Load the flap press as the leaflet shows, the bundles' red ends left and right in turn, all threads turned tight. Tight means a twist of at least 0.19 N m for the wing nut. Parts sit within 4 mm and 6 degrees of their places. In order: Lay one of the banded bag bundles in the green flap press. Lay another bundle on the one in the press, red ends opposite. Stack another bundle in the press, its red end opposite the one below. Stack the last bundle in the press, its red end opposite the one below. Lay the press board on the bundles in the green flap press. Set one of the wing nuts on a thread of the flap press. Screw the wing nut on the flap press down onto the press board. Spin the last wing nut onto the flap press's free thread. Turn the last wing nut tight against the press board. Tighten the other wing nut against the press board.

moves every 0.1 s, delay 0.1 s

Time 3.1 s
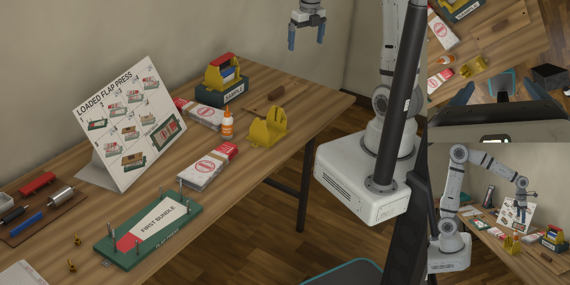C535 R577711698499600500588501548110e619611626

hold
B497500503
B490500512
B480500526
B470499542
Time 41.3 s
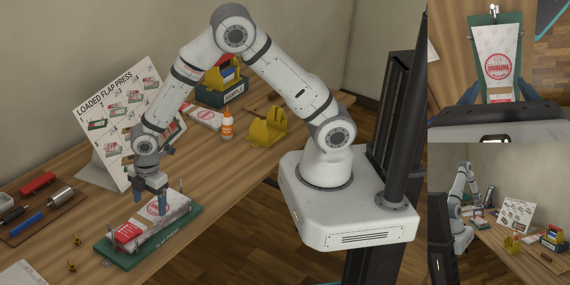C535 R455764552500600500580500440084e511634560

R512471552500485500500
R514486566500481500500
R514495569500480499500
R515501569501479499500
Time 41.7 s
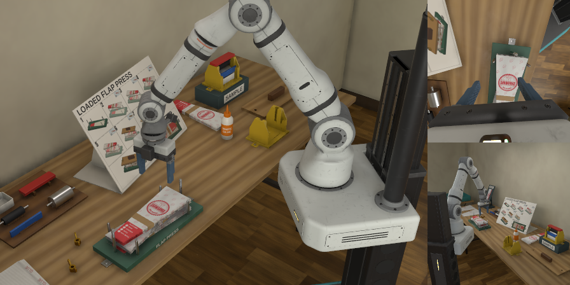C535 R459754574499600499591500459084e520626570

R515502570501479500500
R516503571500479500500
R516503571500480500500
R515505570501479499500
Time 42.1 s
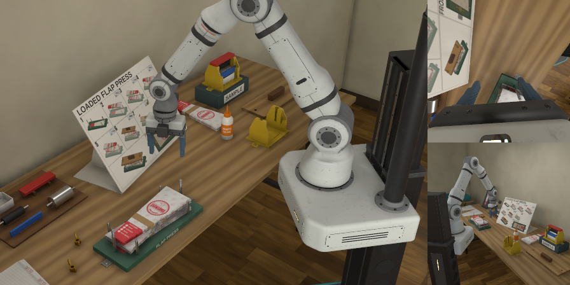C535 R465754603500600499599500487084e523626584

R514505570501479499500
R514505570501479500500
R515505571501479500500
R515505570501479500500
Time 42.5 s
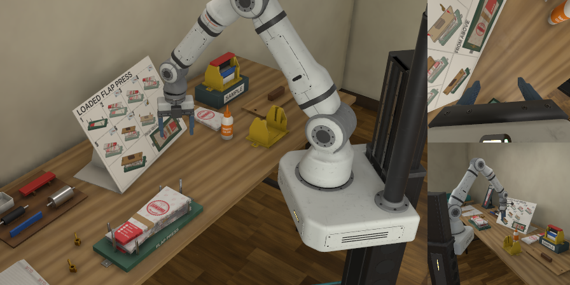C535 R471756636500600500598500521084e525630602

R515506570500480500500
R514506570500480500500
R515506570501479500500
R515505570501479500500
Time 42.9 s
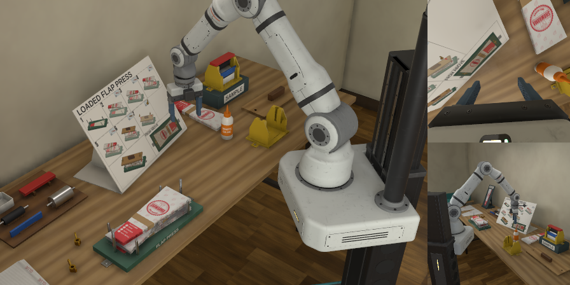C535 R476759665500600499587501549084e527638618

R515505570501479500500
R514506570501479499500
R514509568501480499500
R512516560501482500500
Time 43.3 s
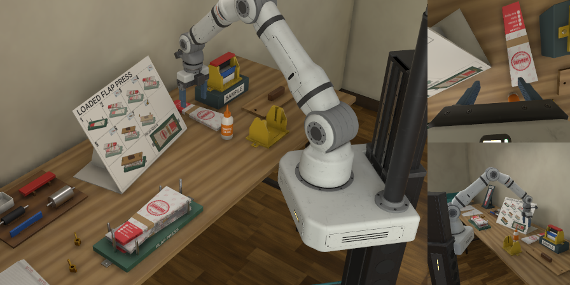C535 R481761690500600500572500570084e528646630

R510522550500485500500
R506524531500490500500
R502521515
R500513504501499500500
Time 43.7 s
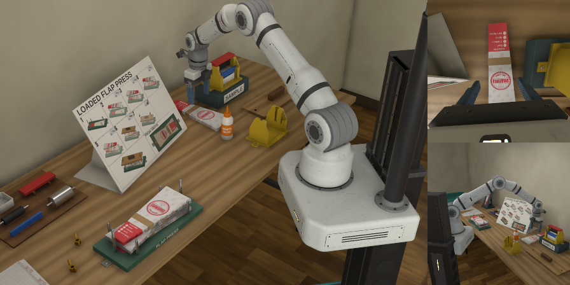C535 R484770708500600499557501582084e529663643

R500505501
hold
hold
hold
R500510500500501500500
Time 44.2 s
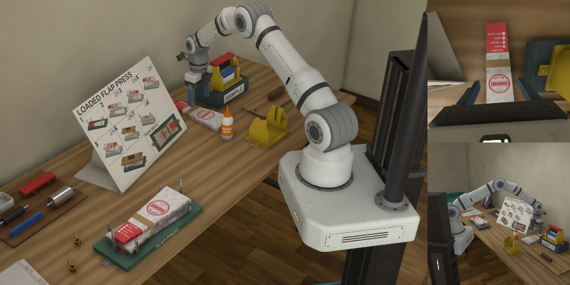C535 R484771709500600500557500582084e529664644

R500520500500502500500
R500528500500503500500
R500527501
R500524500
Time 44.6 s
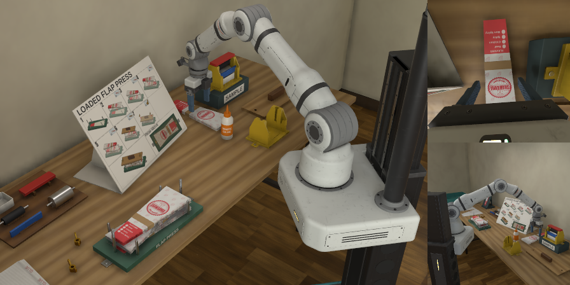C535 R484778709500600500559500581084e528668645

R500518500500501500496
R500510500
R500504500
hold
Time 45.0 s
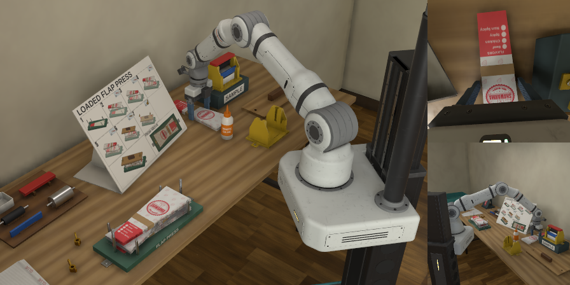C535 R484786709500600500560500580084e527673647

R500500500500500500496
hold
R500500500500500500496
hold
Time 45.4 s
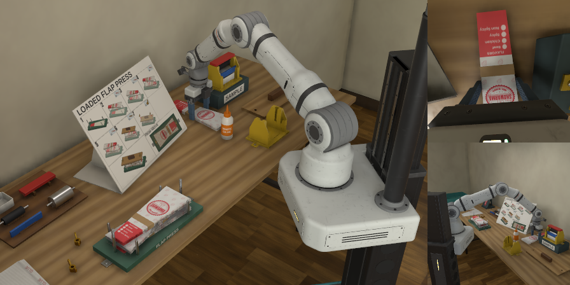C535 R484787709500600500560500580074e526673647

R500500500500500500496
hold
R500500500500500500496
hold
R500500500500500500496
hold
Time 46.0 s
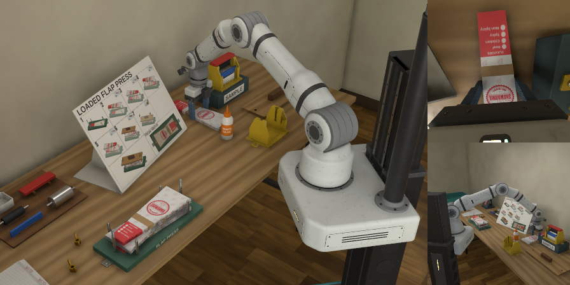C535 R484787709500600500560500580070e526673647

R500500499500500501496
hold
R500501500500500500496
hold
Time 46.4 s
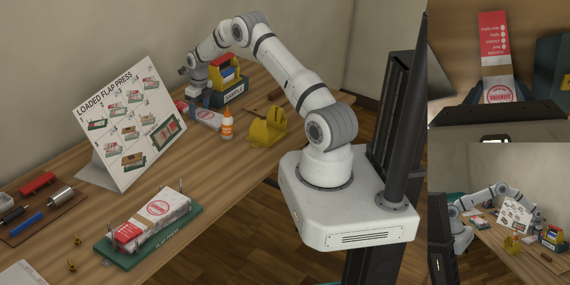C535 R484787709500600500560500580068e527673647

R500501500500500500496
hold
R500495500500500500496
R500486500
R500471500
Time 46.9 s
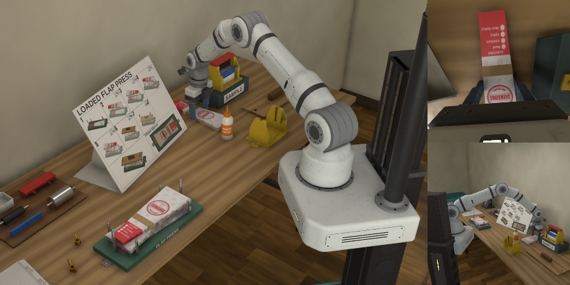C535 R484785709500600500560500580066e527671647

R500456500500500500496
R498444495500501500500
R495437486500504500500
R492436474500508500496
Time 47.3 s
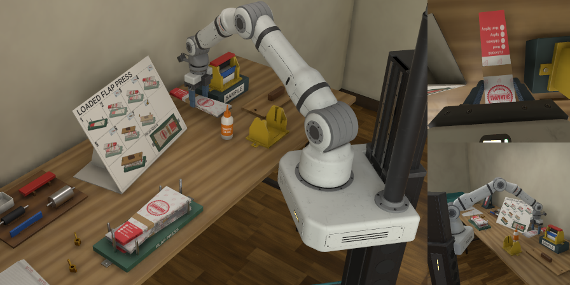C535 R484767707500600500561500579064e530658640

R489440464500511500500
R486446457500513500500
R484450453499515499496
R483455448499516500500
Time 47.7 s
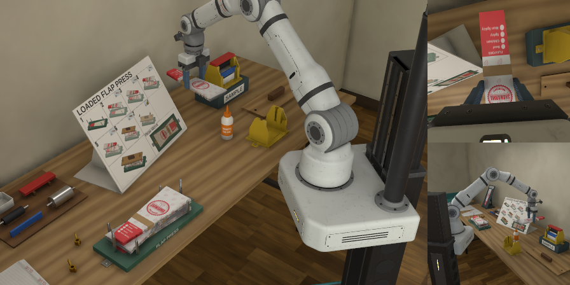C535 R479742692500600501573500568063e532640625

R481462444500518500500
R480473439500519500500
R478486435499520500496
R478499434499520500500
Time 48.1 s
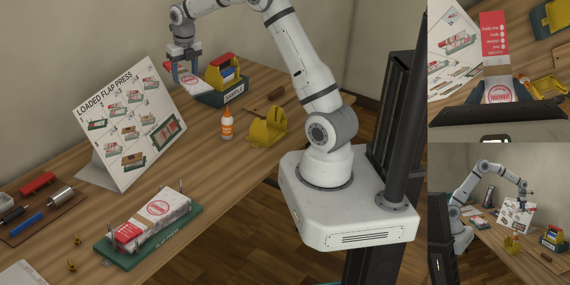C535 R472728668500600501589500547062e533628609

R478509434500520500500
R478515434500520500500
R478517434499521500500
R478517435499521501500
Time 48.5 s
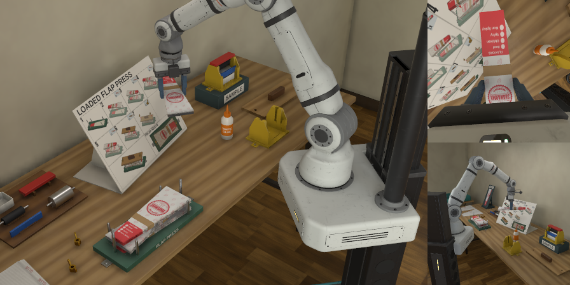C535 R464732640501600501598499519061e530625597

R478517435500520501496
R478517434500520501500
R478517434499520500500
R479517435499521500500
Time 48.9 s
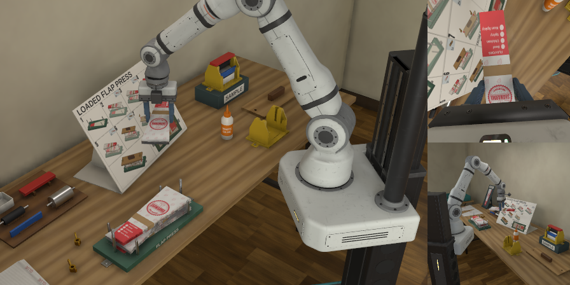C535 R455740612500600501599500489061e524625586

R479517435499521501500
R479517434500520501500
R478517435500520500500
R479517438499519500500
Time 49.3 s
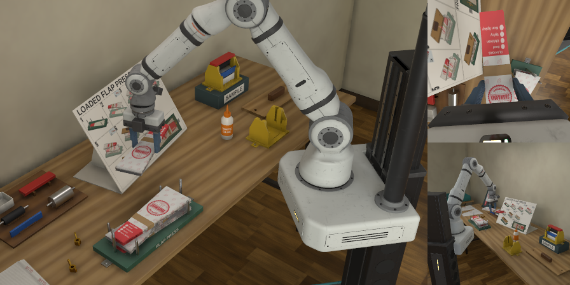C535 R448746588500600500593500464060e519628578

R480516444499518501500
R485514455500515501500
R490513470500510501500
R494509484499505500500
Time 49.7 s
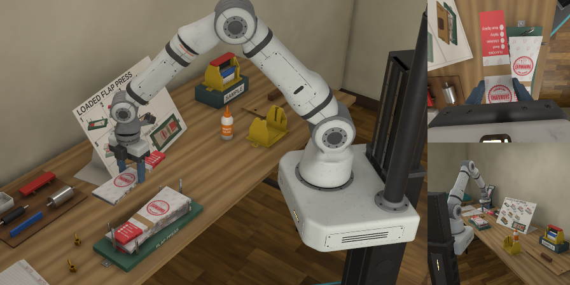C535 R441753565500600501581500442060e511633567

R498504494499502500500
R500501498
hold
hold
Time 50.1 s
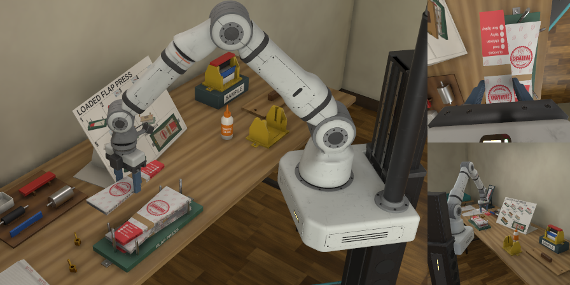C535 R440755560500600500578500438060e509635565

hold
R506501495
R513503489
R523506481
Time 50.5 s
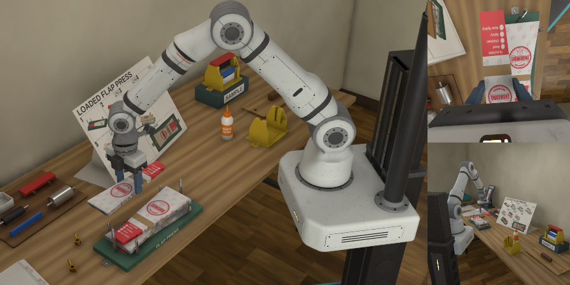C535 R441756559500600500578500438060e510635565

R528509477
R526516479
R519523484
R510527492
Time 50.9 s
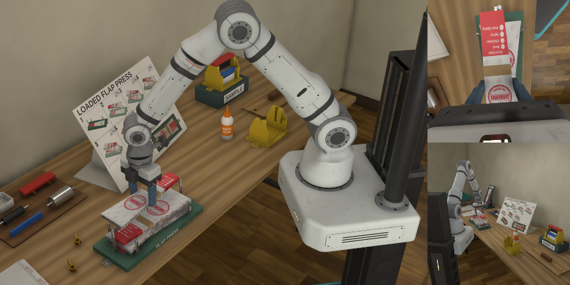C535 R452761551500600500578500438060e513633560

R503525497
R500519500
R500513500500500500524
R500507500
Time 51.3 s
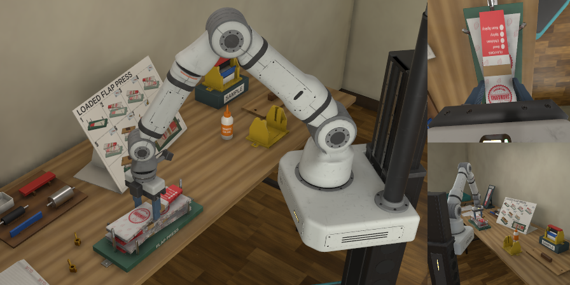C535 R453771550500600500578500438060e508637558

hold
hold
hold
hold
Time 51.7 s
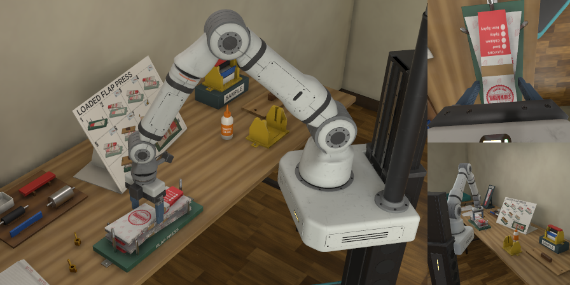C535 R453772550500600500578500438084e507638558

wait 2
R501490500
R501479501
R503465505500499500500
R508458514500497500503
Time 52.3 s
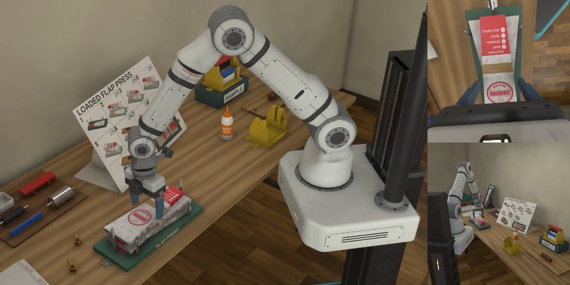C535 R453766550500600500579500438084e509636559

R519464532500493500500
R530476549500489500504
R535487559500486500500
R536493561500486500500
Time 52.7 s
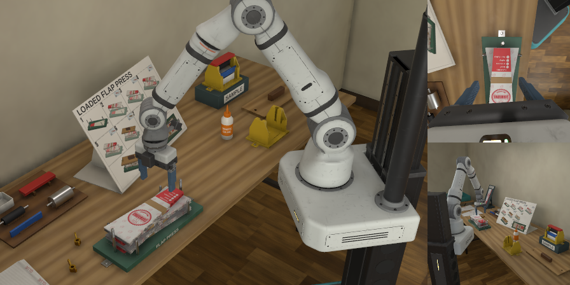C535 R464753568499600500587500450088e524623569

R537496561500486499500
R537496561500485499504
R536495561501485500500
R536495561501486500500
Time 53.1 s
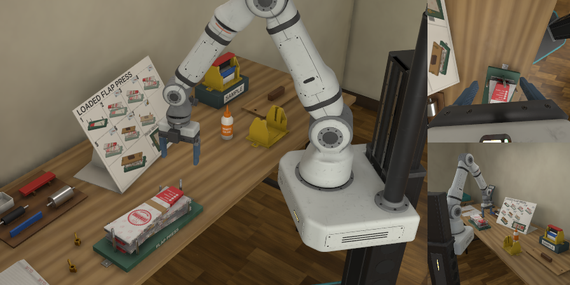C535 R476751591500600499594500467092e531620578

R537496561501486499500
R537496562501486499505
R537496562501485499500
R537496562500485500500
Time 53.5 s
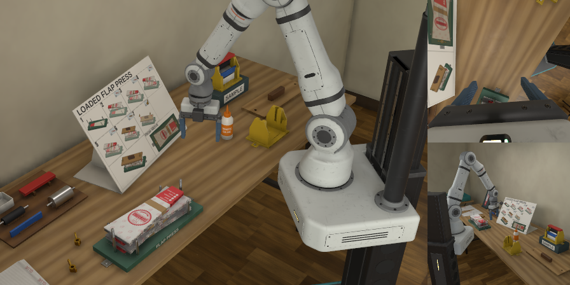C535 R491749616500600500599500486097e540617588

R536496562500486500500
R536496562501486499504
R536495562501485499500
R537496562501485499500
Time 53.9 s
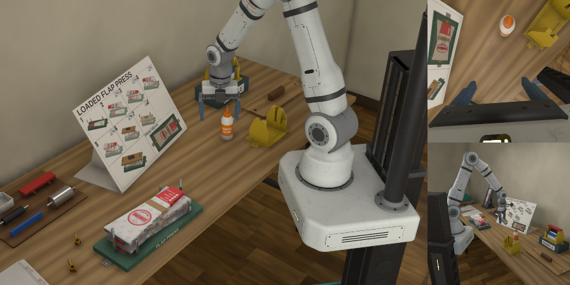C535 R507747645500600499599500510101e549618601

R537496562501486500500
R536497562501486499503
R536498562501486499500
R536500563500486499500
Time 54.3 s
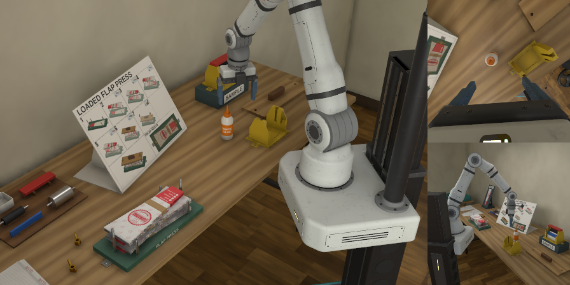C535 R520745667500600500596500528104e553620610

R537503563500486500500
R537507562501485500500
R536511561501485500500
R535513561501486499500
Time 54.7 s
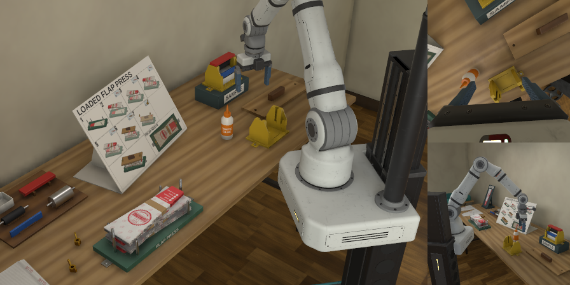C535 R536747696499600500587501550104e559630628

R535515562500486499500
R536516561500486500500
R536518561501486500500
R535521559501487500500
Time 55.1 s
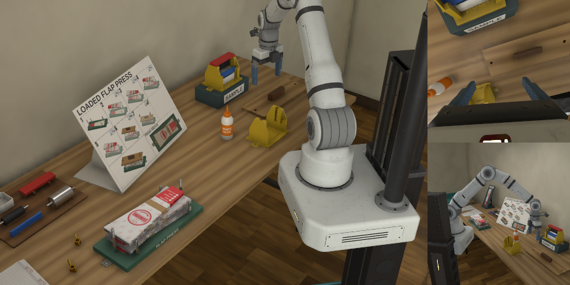C535 R548753718499600499577501564104e563640641

R530527552501488499500
R524531542501491500500
R514529526501494500500
R506523512
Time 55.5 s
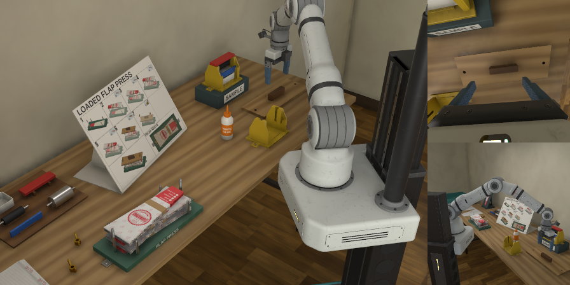C535 R560763738499600499566501575104e569659655

R501514504
R500506502
hold
hold
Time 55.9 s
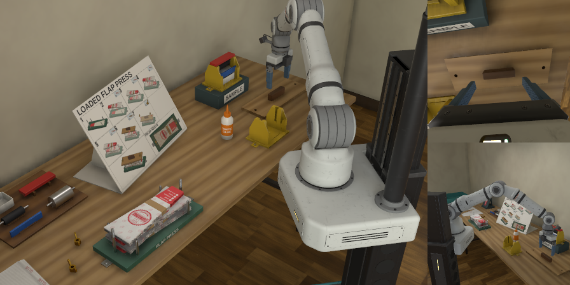C535 R561768740500600500565500576104e570665659

hold
hold
R499509501500499500500
R497518502
R497525502
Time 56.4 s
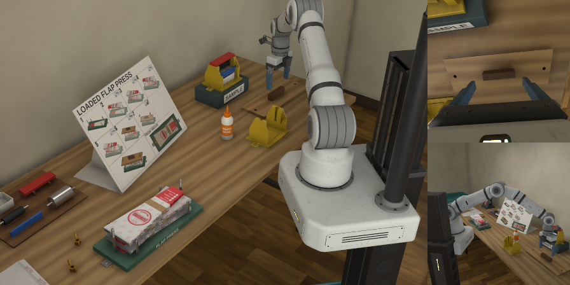C535 R560771740500600500565500576104e570666659

R499527502
R500525501
R500521500
R500512500
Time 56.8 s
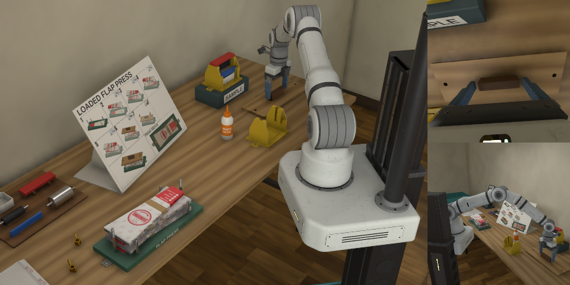C535 R560781741500600500565500576104e569673662

R500504499
hold
R500500500500500500460
R500500500500500500460
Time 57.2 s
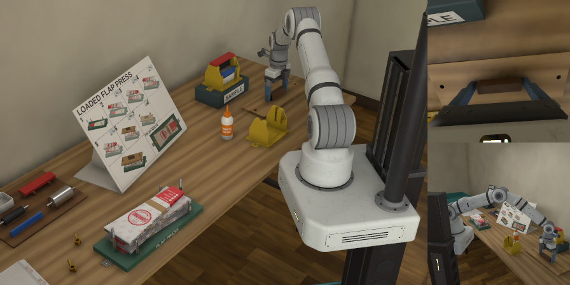C535 R560783740500600500565500576104e569674663

R500500500500500500460
R500499500500500500460
R500499500500500500460
R500499500500500500490
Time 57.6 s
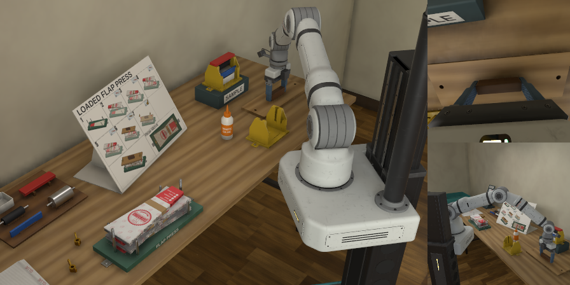C535 R560783740500600500565500576090e569675663

R500499500500500500490
R500499500500500500490
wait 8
R499489500
R499477500
R499459499
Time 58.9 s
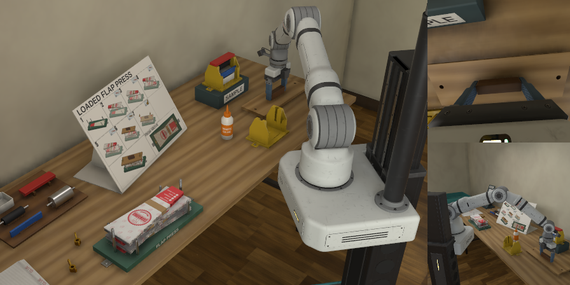C535 R560781741500600500565500576090e569674662

R498448495
R489443482
R479448465
R471456452
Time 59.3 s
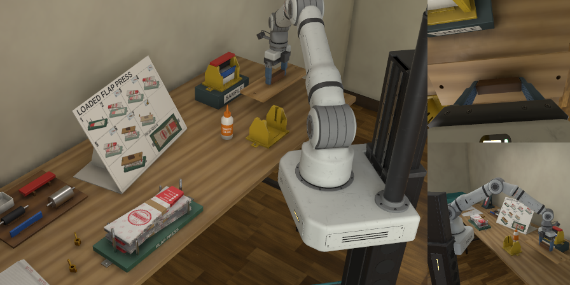C535 R557761736500600500565500576090e568660656

R468465446
R466473442499499500500
R464478440
R463484439
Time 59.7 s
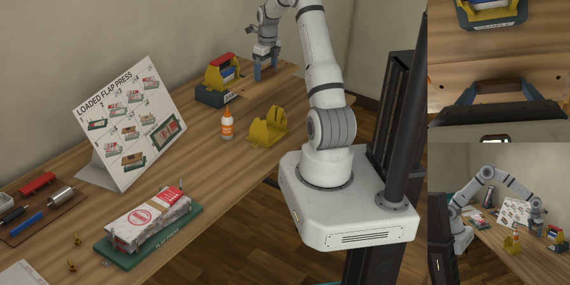C535 R542746710500600500564500577090e562635635

R463489438
R463494438
R462497438
R462500437500499500500
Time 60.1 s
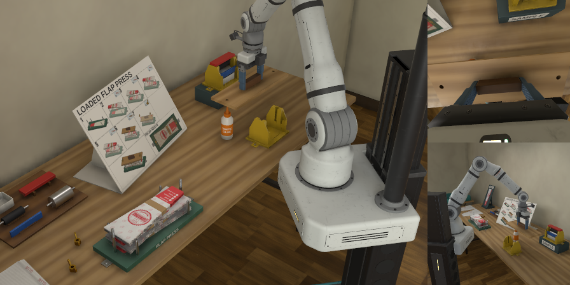C535 R527743684500600500564500577090e556624619

R462501437
R462500437
R462500438
R462501438
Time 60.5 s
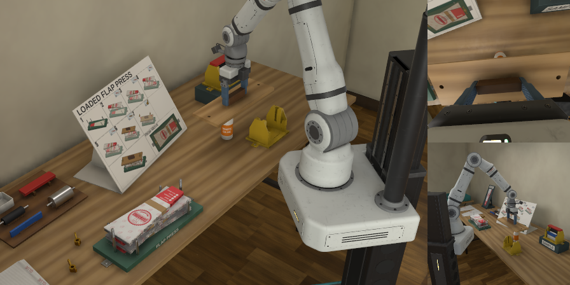C535 R512743657500600501564499577090e552618605

R462501437
R462501437499499501500
R462501437
R462501438
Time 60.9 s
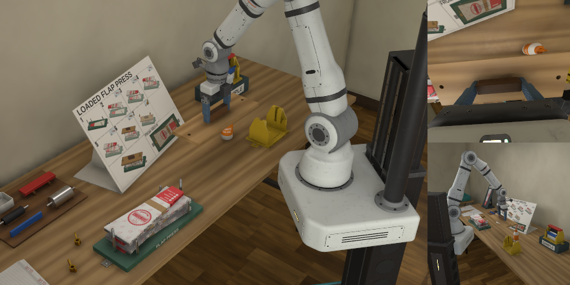C535 R500744634500600500563500578090e548616596

R462501438
R462501437
R462501437
R462501437
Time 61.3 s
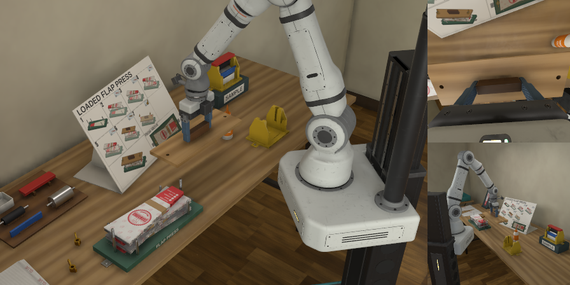C535 R485744608500600500563500578090e543616586

R462501437500499500500
R461501437
R461502437
R462503438
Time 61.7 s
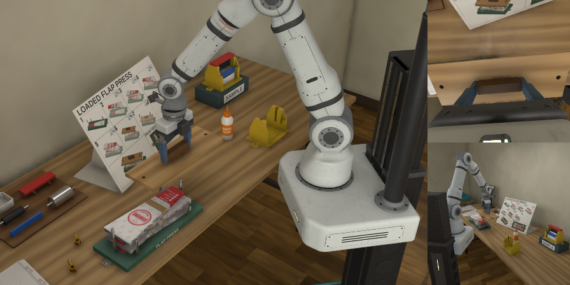C535 R470744582500600501562499578090e535618576

R463504440
R467508445
R472512453499499501500
R481516469
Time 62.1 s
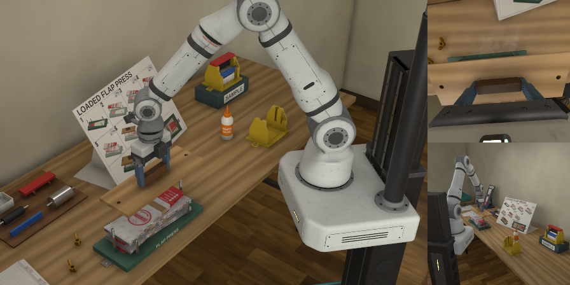C535 R455748556500600501562499578090e522625563

R489517483
R495512493
R498505498
hold
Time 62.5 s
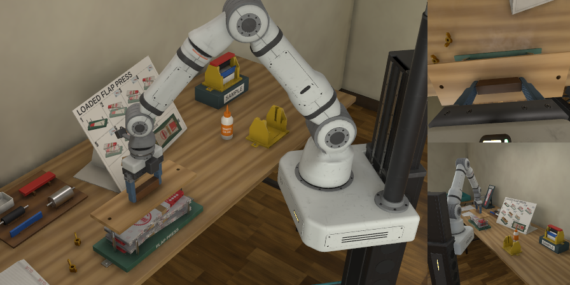C535 R452753552500600500562500579090e518628561

hold
hold
hold
R500499500
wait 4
R502504498
R503508497
